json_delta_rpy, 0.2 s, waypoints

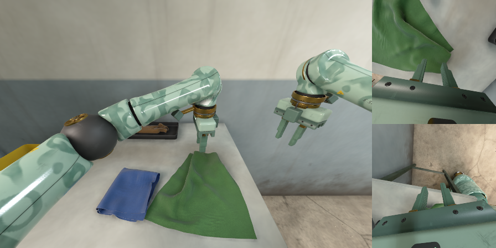R 554 -333 985, 0 -1 -100, -91 -42 0, 32. L 564 -54 949, 0 1 -100, 99 10 0, 36. Base. Head 0 32. Camera 227 0 1242, 85 0 -52, 0 -100 0

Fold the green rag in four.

{"right": {"position": {"x": 13.7, "y": 19.6, "z": -1.5}, "rotation": {"roll": 0.1, "pitch": -0.3, "yaw": 7.0}}, "left": {"position": {"x": 10.8, "y": 10.5, "z": -2.2}, "rotation": {"roll": 0.0, "pitch": 0.3, "yaw": -1.6}}, "base": {"forward": 0.0, "left": -0.1, "turn_left": 0.0}, "head": {"pan": -0.1, "tilt": 0.0}}
